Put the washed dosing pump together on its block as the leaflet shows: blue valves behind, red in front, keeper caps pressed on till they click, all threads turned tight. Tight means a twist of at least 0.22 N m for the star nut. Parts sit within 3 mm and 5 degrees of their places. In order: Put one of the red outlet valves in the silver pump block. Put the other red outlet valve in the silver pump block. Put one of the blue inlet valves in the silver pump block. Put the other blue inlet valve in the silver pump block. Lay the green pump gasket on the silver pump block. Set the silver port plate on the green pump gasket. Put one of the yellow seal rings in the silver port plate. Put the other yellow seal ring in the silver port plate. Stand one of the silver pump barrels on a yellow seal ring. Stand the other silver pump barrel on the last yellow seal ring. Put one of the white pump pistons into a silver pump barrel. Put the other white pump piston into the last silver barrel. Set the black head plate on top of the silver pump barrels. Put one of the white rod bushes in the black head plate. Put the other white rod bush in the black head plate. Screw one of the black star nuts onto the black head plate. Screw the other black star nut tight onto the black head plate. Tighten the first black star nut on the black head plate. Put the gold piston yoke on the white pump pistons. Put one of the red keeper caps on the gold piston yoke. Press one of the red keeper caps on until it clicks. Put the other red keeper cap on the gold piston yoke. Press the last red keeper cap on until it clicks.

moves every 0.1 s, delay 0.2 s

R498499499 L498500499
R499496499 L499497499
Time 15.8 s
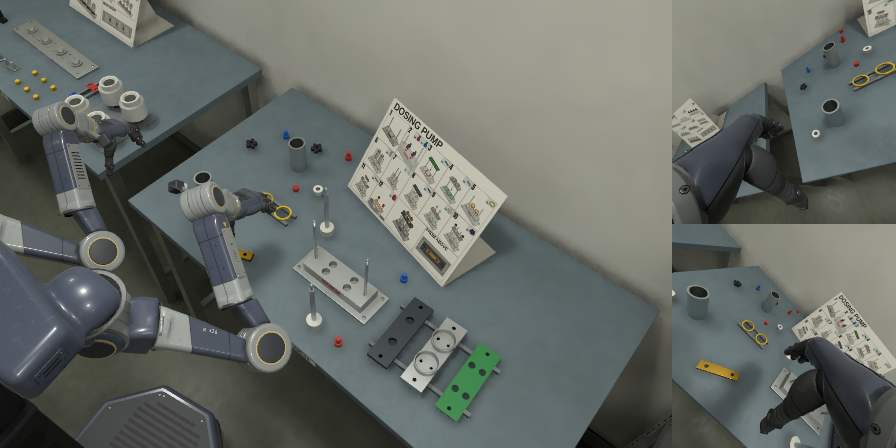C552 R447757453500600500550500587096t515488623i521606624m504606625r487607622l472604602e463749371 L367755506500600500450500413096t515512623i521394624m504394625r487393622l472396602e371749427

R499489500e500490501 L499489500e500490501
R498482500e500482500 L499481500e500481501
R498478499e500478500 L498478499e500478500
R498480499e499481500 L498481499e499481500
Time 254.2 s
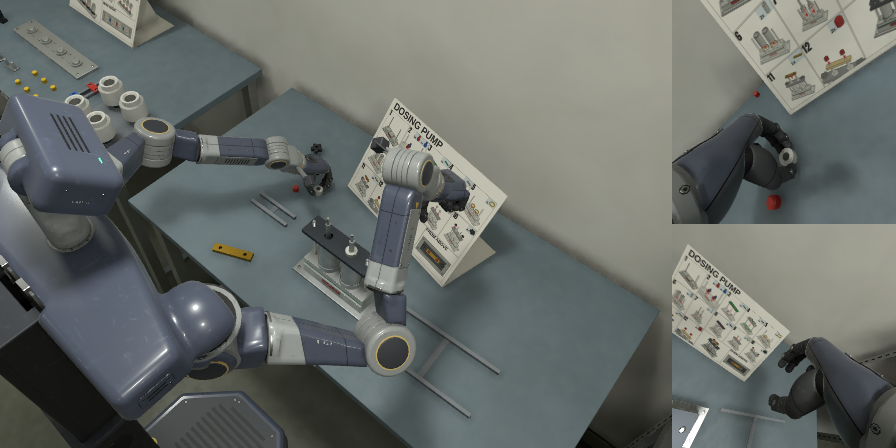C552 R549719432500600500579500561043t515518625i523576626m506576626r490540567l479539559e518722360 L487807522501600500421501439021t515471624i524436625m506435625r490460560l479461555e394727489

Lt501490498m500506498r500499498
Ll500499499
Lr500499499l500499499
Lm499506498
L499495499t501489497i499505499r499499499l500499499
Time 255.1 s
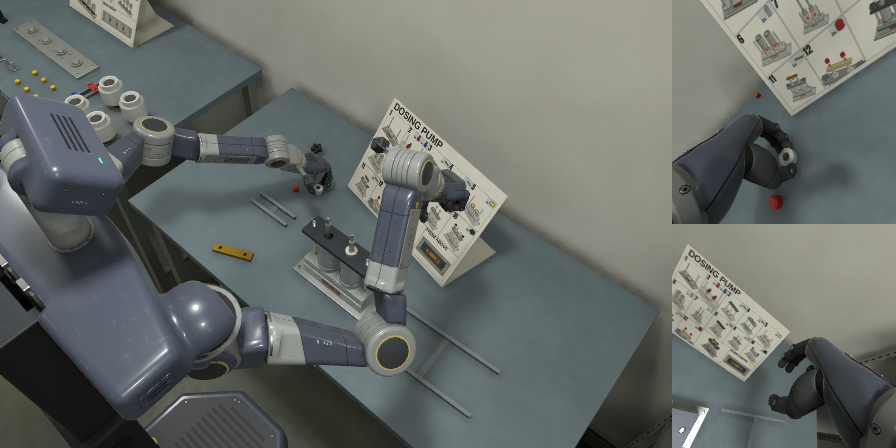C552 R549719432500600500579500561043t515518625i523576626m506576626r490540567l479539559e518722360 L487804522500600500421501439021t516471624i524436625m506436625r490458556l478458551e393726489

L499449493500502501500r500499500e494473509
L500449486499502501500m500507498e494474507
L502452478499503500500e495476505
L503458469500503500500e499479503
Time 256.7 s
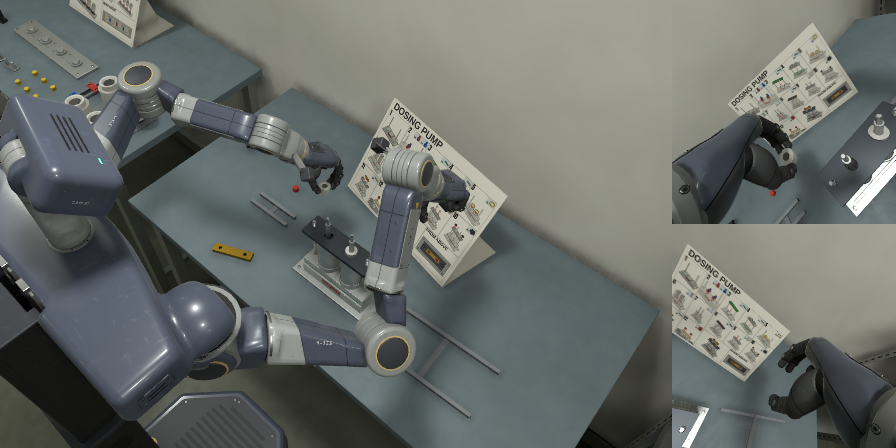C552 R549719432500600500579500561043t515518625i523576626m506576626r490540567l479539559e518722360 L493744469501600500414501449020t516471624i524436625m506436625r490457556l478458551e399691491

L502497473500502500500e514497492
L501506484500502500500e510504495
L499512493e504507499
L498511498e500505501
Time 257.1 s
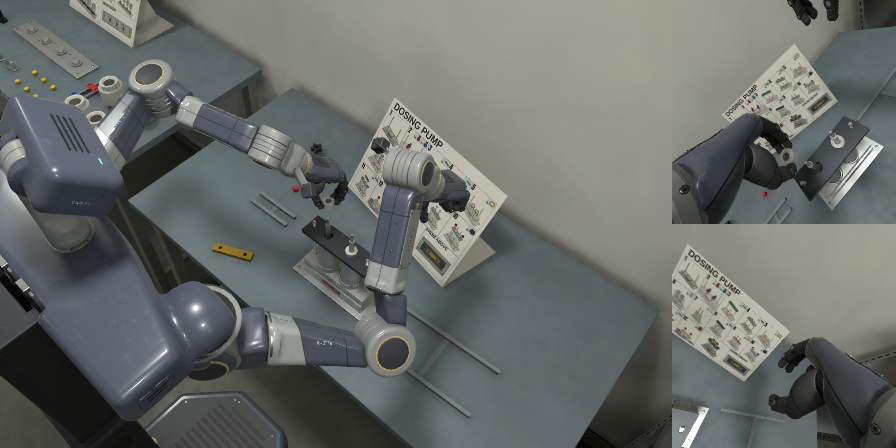C552 R549719431500600500579500561043t515518625i523576626m506576626r490540567l479539559e518722360 L495738453500600500412500452020t516471624i524436625m506436625r490457556l478458551e407687487

L498505500
hold
hold
hold
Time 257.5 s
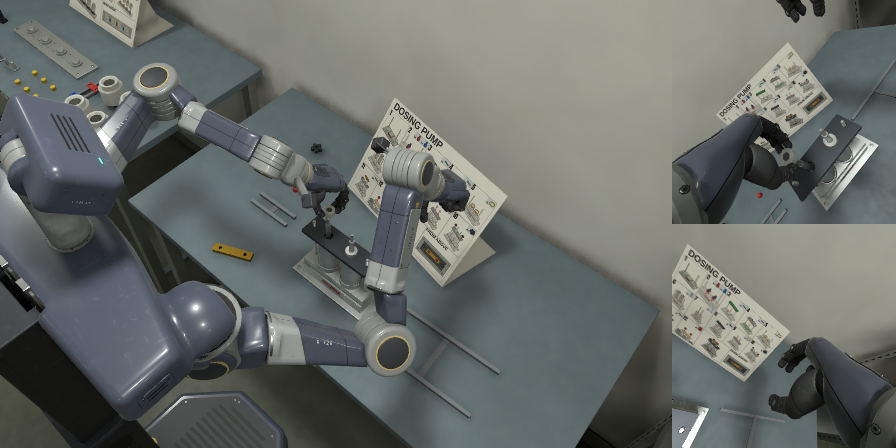C552 R549719432500600500579500561043t515518625i523576626m506576626r490540567l479539559e518722360 L496742451500600500412500453020t516471624i524436625m506436625r490457556l478458551e408688486

hold
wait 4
L498500500t499489497m500507497
hold
hold
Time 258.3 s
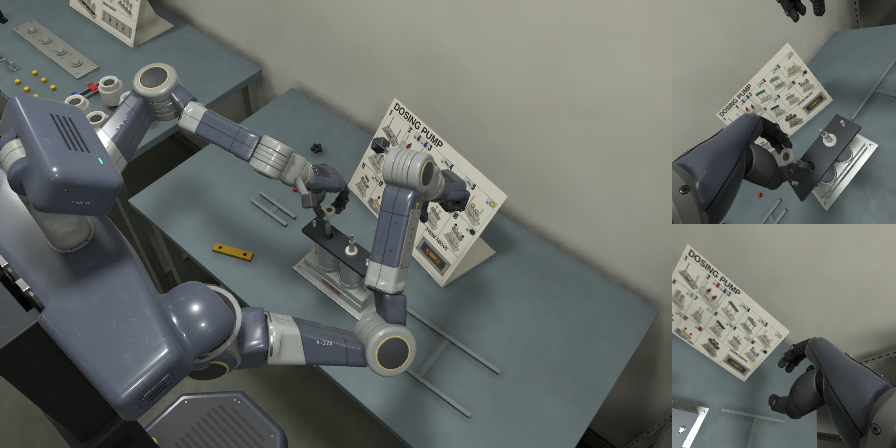C552 R549719432500600500579500561043t515518625i523576626m506576626r490540567l479539559e518722360 L496742451500600500412500453020t516471624i524436625m506436625r490457556l478458551e408688486

hold
L496501500500500498500
L495502500501500497500
L496503500500500500500
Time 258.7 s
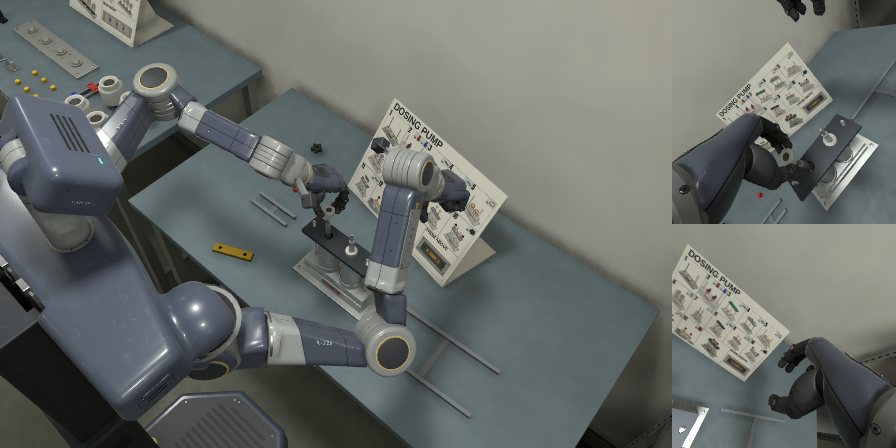C552 R549719432500600500579500561043t515518625i523576626m506576626r490540567l479539559e518722360 L495743451500600500412500453020t515471624i523436625m506436625r490457556l478458551e408688486

L499505501498500504500
L501506501497500506500
L502506501497500506500
L503508502496500506500
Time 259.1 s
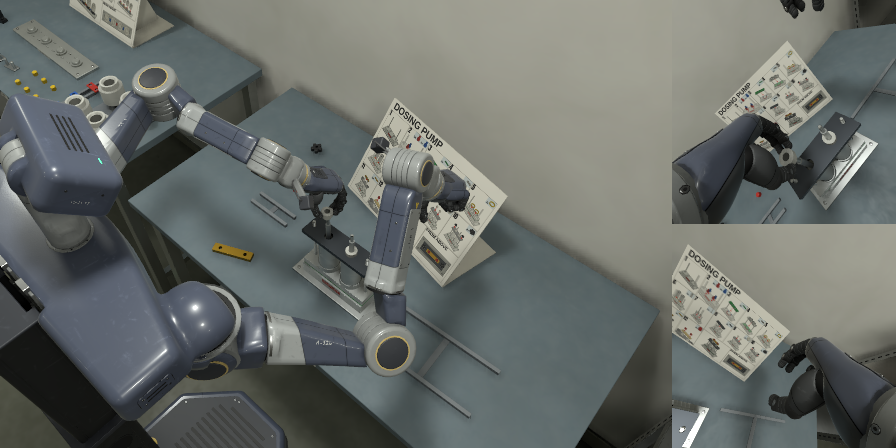C552 R549719432500600500579500561043t515518625i523576626m506576626r490540567l479539559e518722360 L495744451499600499412499453020t515471624i523436625m506436625r490457556l478458551e408689487

L503510502497500506500
L501510501
L499509500500500499500
L496508499502500495500
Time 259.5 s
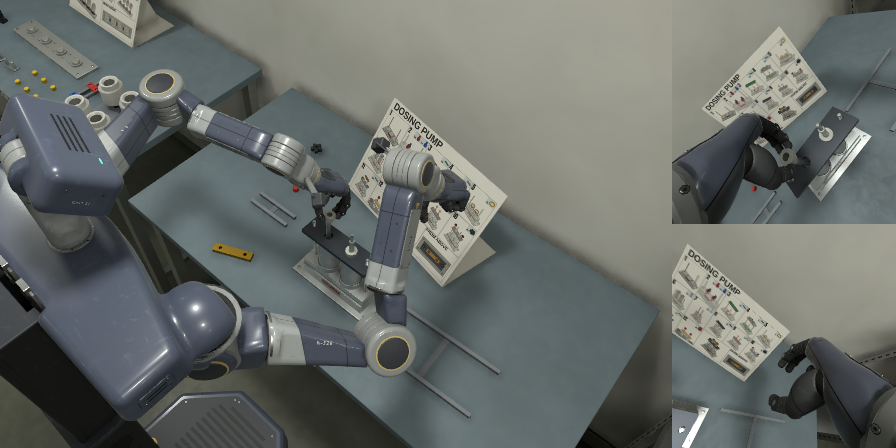C552 R549719432500600500579500561043t515518625i523576626m506576626r490540567l479539559e518722360 L496748452489599494412488454020t515472624i523436625m506436625r490457556l478458551e411692485

L495506499504500493500e494501504
L495506498504500493500e495499503
L495507499503500495500
L496510498502500496500
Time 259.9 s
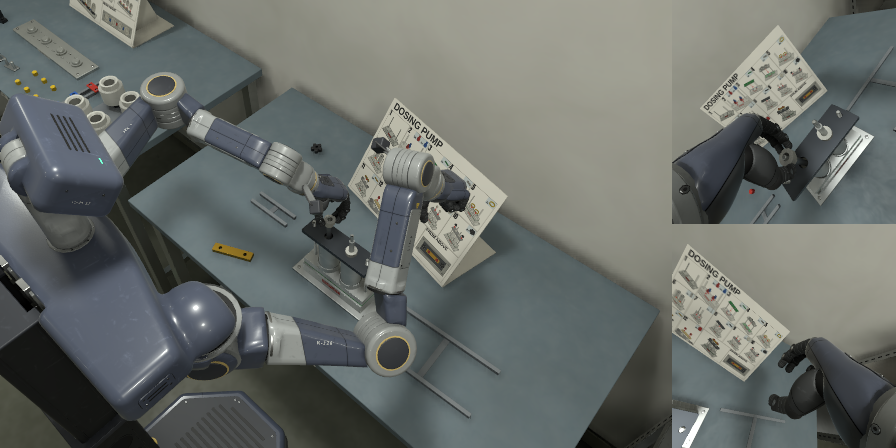C552 R549719432500600500579500561043t515518625i523576626m506576626r490540567l479539559e518722360 L496752452494600497412494454020t515472624i523436625m506436625r490457556l478458551e410693486

L496513498501500496500
L497515499501500497500
L497516499
L498514499t501489497m500508497
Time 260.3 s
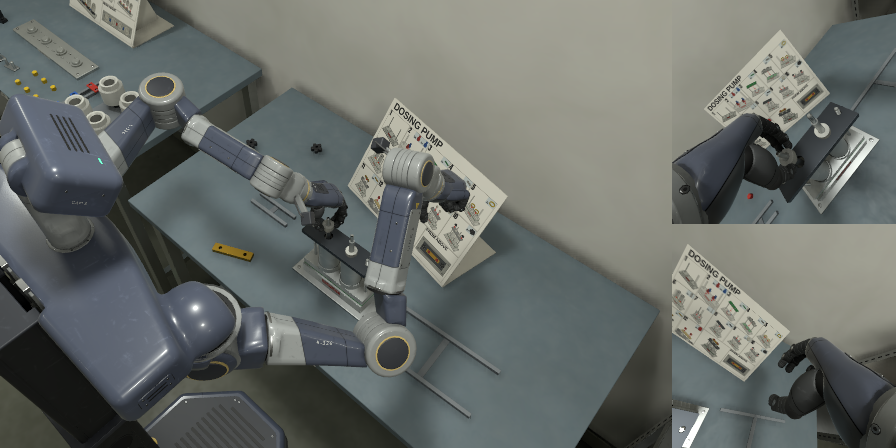C552 R549719432500600500579500561043t515518625i523576626m506576626r490540567l479539559e518722360 L495756451501600500411501454020t515472624i523436625m506436625r490457556l478458551e408695487

L499511499
L499506500
L498503500
hold
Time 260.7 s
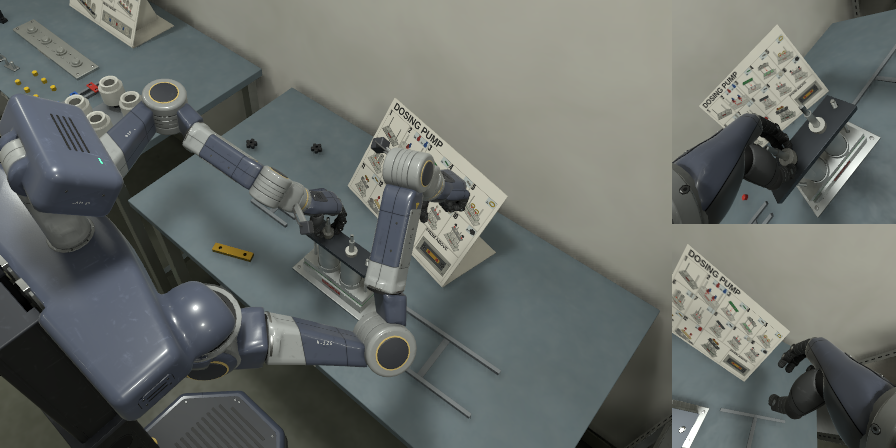C552 R549719432500600500579500561043t515518625i523576626m506576626r490540567l479539559e518722360 L495763451503600501411503454020t515472624i523436625m506436625r490457556l478458551e408699487

hold
Lt501491498i500503499m500506498
Lt500497499i500501499m500502499
Lt500501500i500499500m500499500
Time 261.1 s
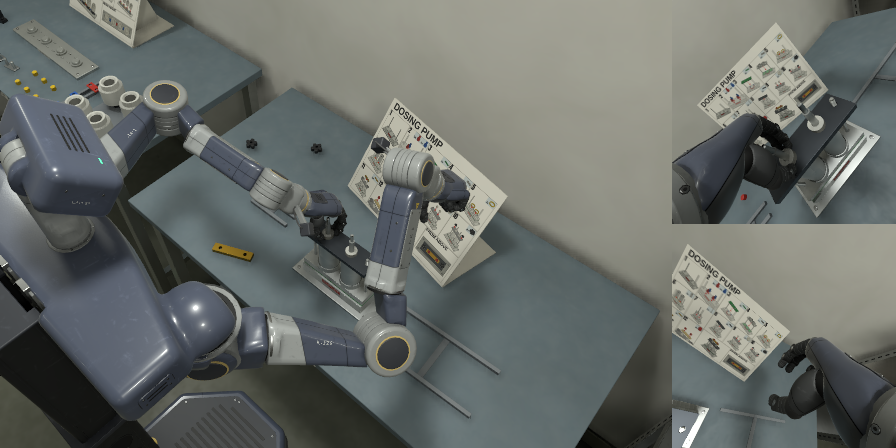C552 R549719432500600500579500561043t515518625i523576626m506576626r490540567l479539559e518722360 L495763451502600501411503454020t515472624i524436625m506436625r490457556l478458551e408700487

Lt500502500i500498500m500498500
Lt500503500i500497500m500497500
Lt500504500i500496500m500496500
Lt500505500i500494500m500494500r500502503l500502504
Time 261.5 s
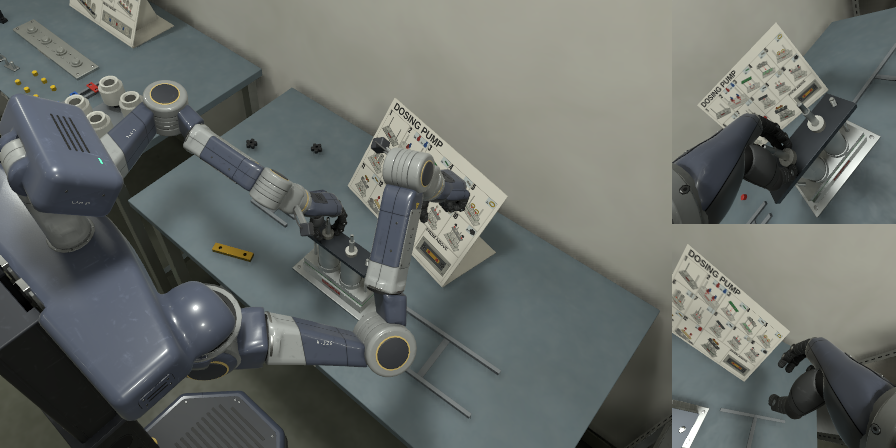C552 R549719432500600500579500561043t515518625i523576626m506576626r490540567l479539559e518722360 L495763451502600501412503454024t515474625i524435625m506435625r490457556l478458551e408700487

Lr500501503l500501503
Lr500502506l501502505
Lr500501504l501500503
L498498500l500500503
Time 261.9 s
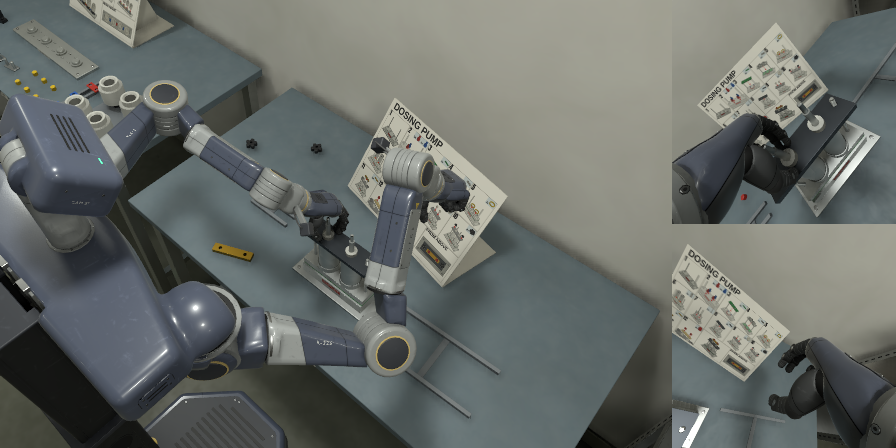C552 R549719432500600500579500561043t515518625i523576626m506576626r490540567l479539559e518722360 L495763451502600501411503454035t515479624i524428625m506428625r490458559l478460554e408700487

L498491500r500500502l500500502e501493499
L498483500r500500502e498488501
L498472499r500500502l500500501e497485501
L498464500r500500502l501500501e497481500
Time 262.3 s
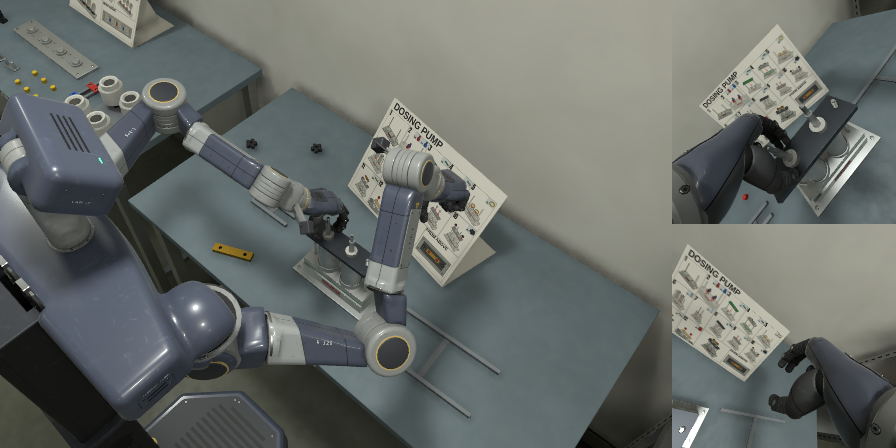C552 R549719432500600500579500561043t515518625i523576626m506576626r490540567l479539559e518722360 L495761451502600501412503453036t515479624i524428625m506428625r490459563l478460558e408698487

L499463500
L498468501500499500500
L496479507500496500500r500501501l500501501
L493490516500494500500
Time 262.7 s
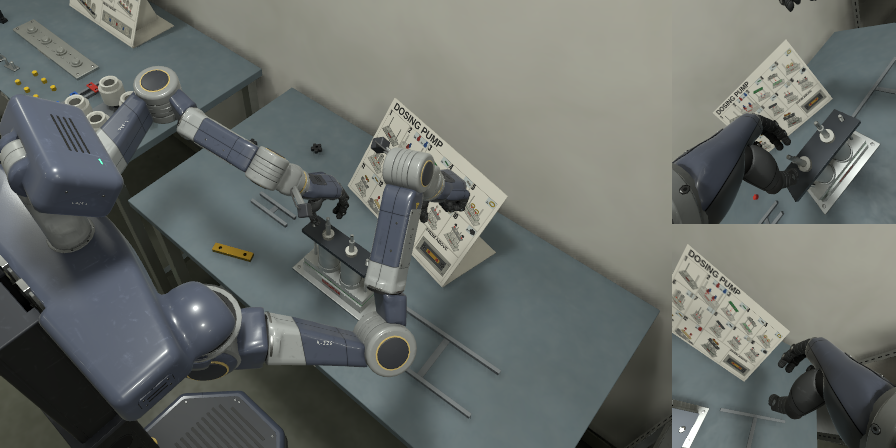C552 R549719432500600500579500561043t515518625i523576626m506576626r490540567l479539559e518722360 L495747451503600501412503453036t515479624i524428625m506428625r490459565l479460559e407691487

L489502527500493500500
L485511535500493500500e479504511
L483518541499494500500e475506512
L482520543499494500500
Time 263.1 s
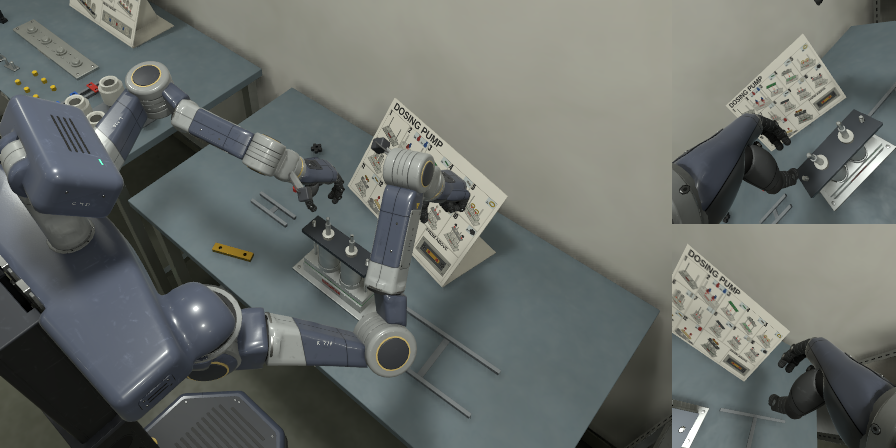C552 R549719432500600500579500561043t515518625i523576626m506576626r490540567l479539559e518722360 L492744460502600501416503446036t515479624i524428625m506428625r490460566l479461560e403689489

L482522543500493500500
L482523543500492500500
L482523543500492501500e480510506
L483522544500492500500e480508505
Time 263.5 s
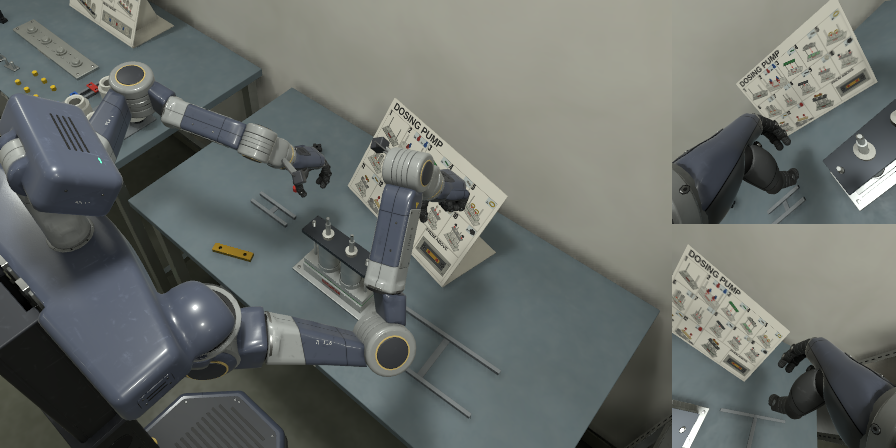C552 R549719432500600500579500561043t515518625i523576626m506576626r490540567l479539559e518722360 L485753479502600501422502437036t515479624i524428625m506428625r490460566l479461560e392693494

L483522544500492500500
L482522543500492500500
L482522543500492500500
L482522543500492500500e489513501
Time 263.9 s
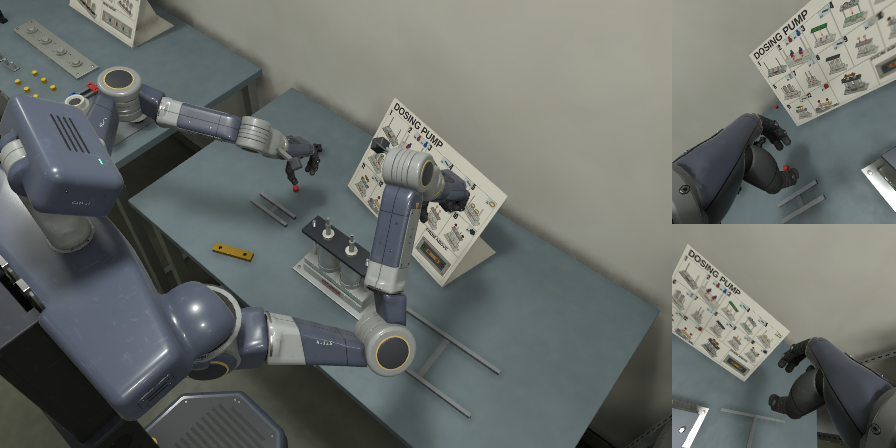C552 R549719432500600500579500561043t515518625i523576626m506576626r490540567l479539559e518722360 L478764498501600500430501428036t515479624i524428625m506428625r490460566l479461560e383698497

L483523543500492500500e491511500
L483522543500493500500e492512500
L484521539500493500500e497511500
L486517535500494500500
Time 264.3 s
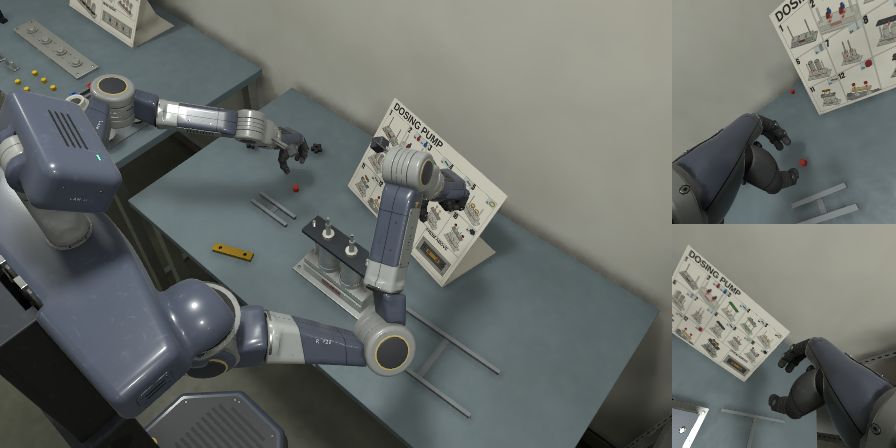C552 R549719432500600500579500561043t515518625i523576626m506576626r490540567l479539559e518721360 L471774517501600500439500421036t515479624i524428625m506428625r490460566l479461560e377704497

L490511525501495500500
L492508515
L496504507
L498500502500499500500
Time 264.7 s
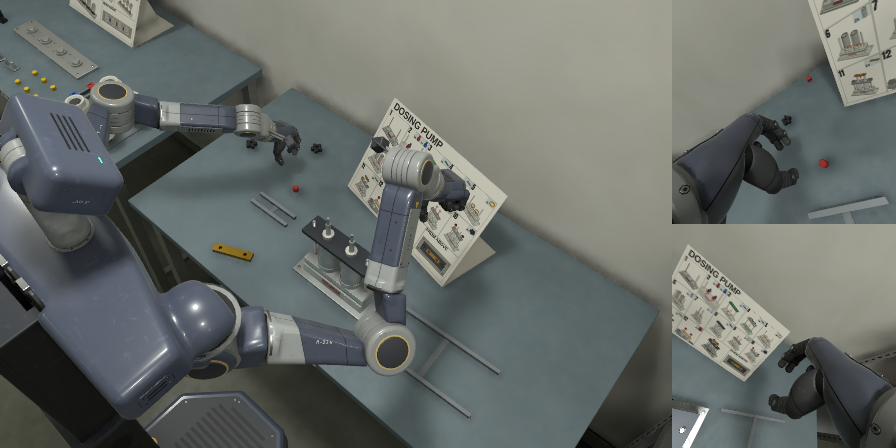C552 R549719432500600500579500561043t515518625i523576626m506576626r490540567l479539559e518722360 L466781531500600500446500416036t515479624i524428625m506428625r490460566l479461560e375708497

hold
hold
hold
hold
hold
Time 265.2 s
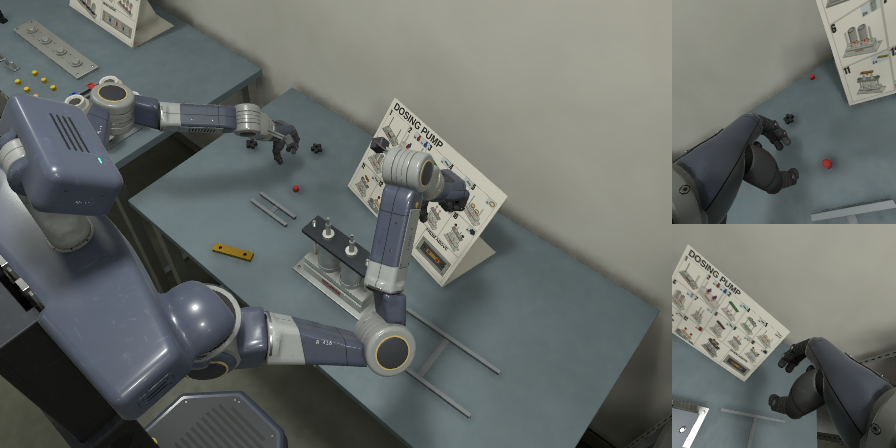C552 R549719432500600500579500561043t515518625i523576626m506576626r490540567l479539559e518722360 L465781532500600500447500415036t515479624i524428625m506428625r490460566l479461560e375709497

L500499498
hold
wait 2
B503502504
B511508516
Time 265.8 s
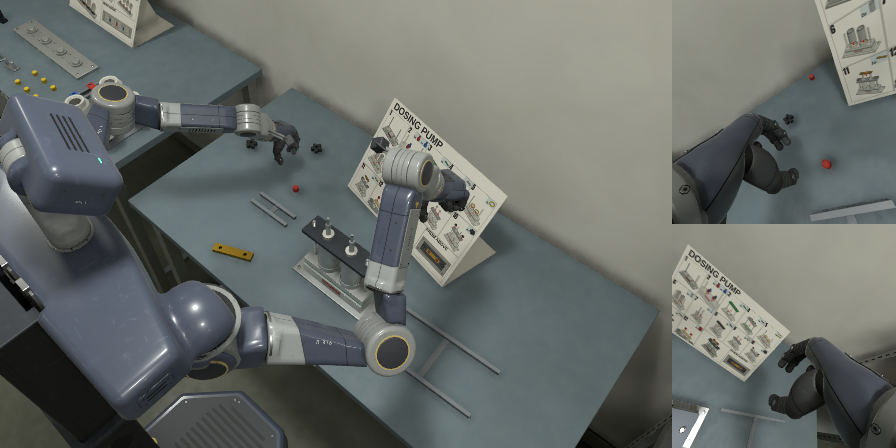C552 R549719432500600500579500561043t515518625i523576626m506576626r490540567l479539559e518722360 L465781532500600500447500415036t515479624i524428625m506428625r490460566l479461560e375709497

B522516533
B532524548
B539530559
B542533565
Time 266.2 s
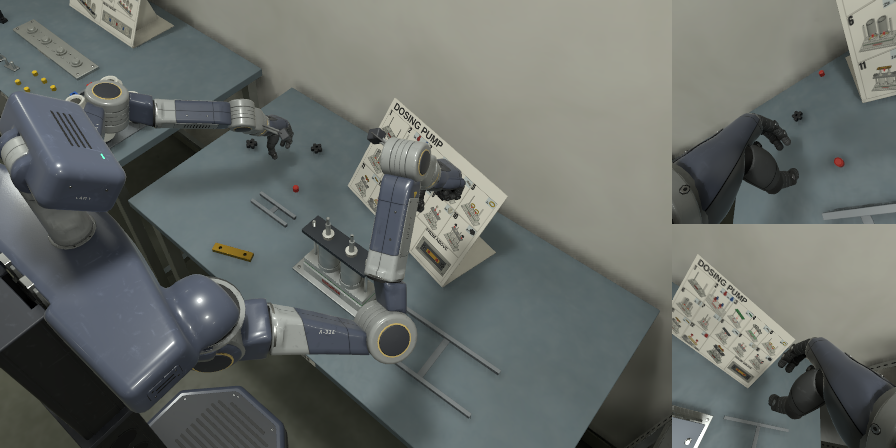C552 R547719443500600501576500565044t515518625i523576626m506576626r490540567l479539559e519722372 L458780539500600501451501413036t515479624i524428625m506428625r490460566l479461560e370709502

B542533565
B539530560
B533525550
B523518536
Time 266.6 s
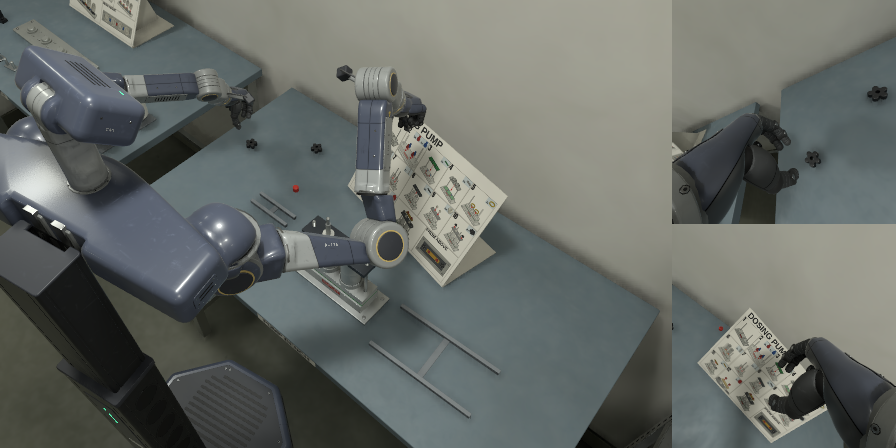C552 R532720496500600499562501578044t515518625i523576626m506576626r490540567l479539559e518722418 L427782573500600499468499405036t515479624i524428625m506428625r490460566l479461560e347709517

B512509519
R503499495501500500500
hold
hold
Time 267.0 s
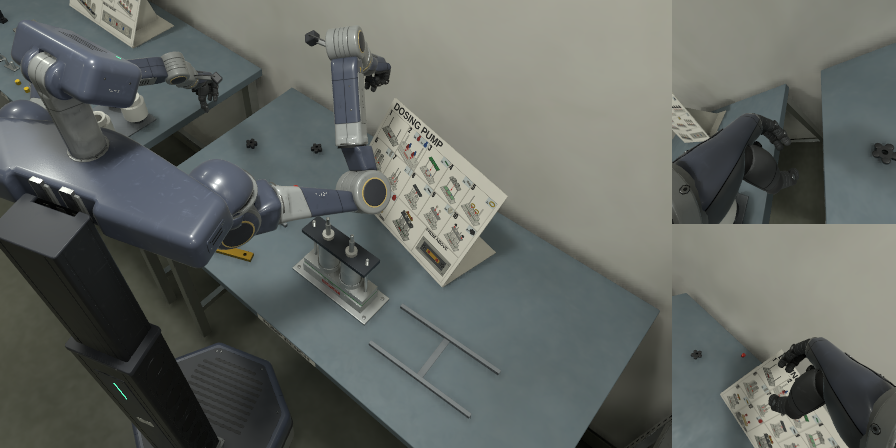C552 R517719524500600499553500585044t515518625i523576626m506576626r490540567l479539559e514722444 L404782589501600499479499402036t515479624i524428625m506428625r490460566l479461560e331708524

hold
R497501504
hold
hold
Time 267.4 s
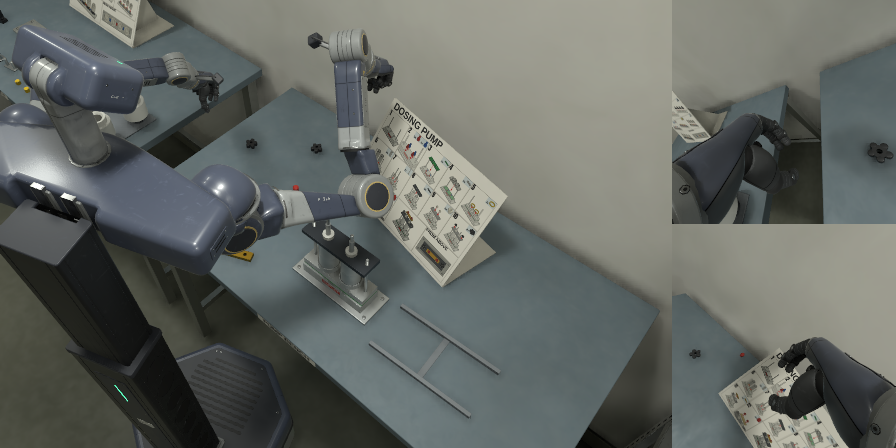C552 R519719521500600500553500585044t515518625i523576626m506576626r490540567l479539559e514722444 L405781587500600500479500402036t515479624i524428625m506428625r490460566l479461560e332709524

hold
hold
R499500499 Li500499500m500499500
R495505505 Lt500504500i500496500m500496500
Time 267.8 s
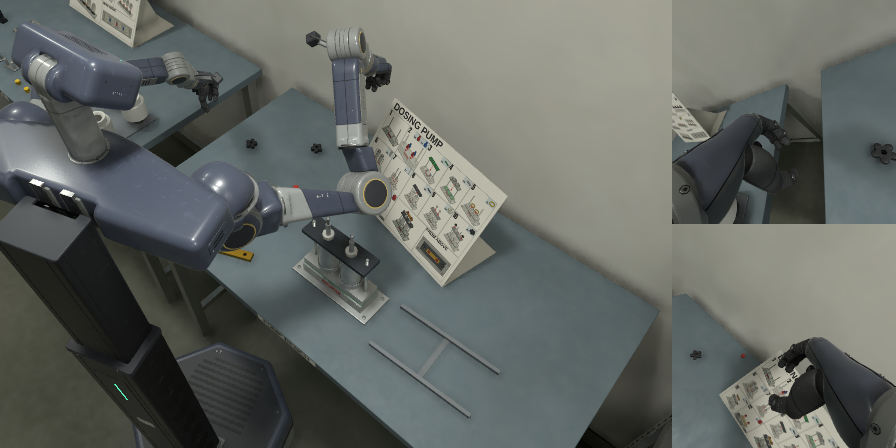C552 R518719523500600500553500585044t515518625i523576626m506576626r490540567l479539559e514722444 L405781588500600500479500402036t515479624i524428625m506428625r490460566l479461560e332709524

R490511512500501500500
R483519520500502500500
R477525527500503500500 Lt500501500
R474529532500503500500
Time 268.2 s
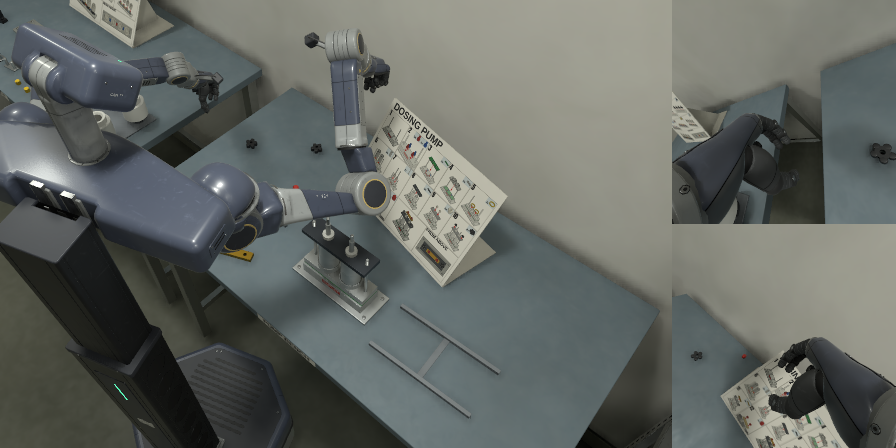C552 R517721524500600500553500584044t515518625i523576626m506576626r490540567l479539559e513723446 L405781587500600500479500402041t515481624i524426625m506425625r490460566l479461560e332709524

R472531534500503500500
R472532534501503500500
R472533534501503500500e480505521
R472532534501503499500e479503521
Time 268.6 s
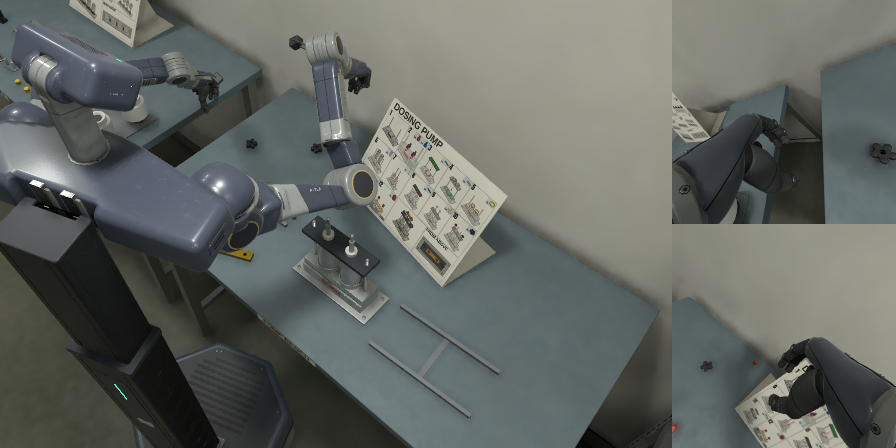C552 R506734539500600499557501582044t515518625i523576626m506576626r490540567l479539559e506727454 L405781588500600500479500402044t515483624i524424625m506424625r490460566l479461560e332709524

R473533534501503499500e477502522
R475537531501503500500
R478540527501503500500
R483545521501503500500
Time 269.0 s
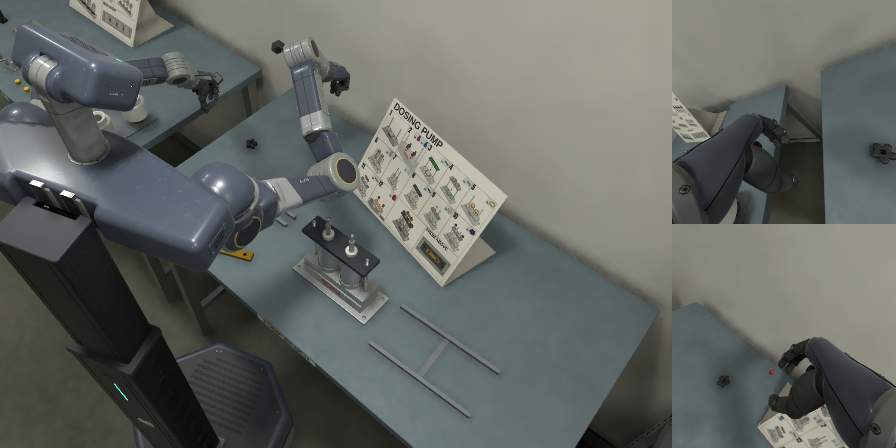C552 R495747552500600500561500580044t515518625i523576626m506576626r490540567l479539559e497729463 L405781588500600500479500402044t515483624i524424625m506424625r490460566l479461560e332709524

R488550514500503500500
R494554507500503500500
R498554502501503500500e488514498
R500552499501503500500e490513497
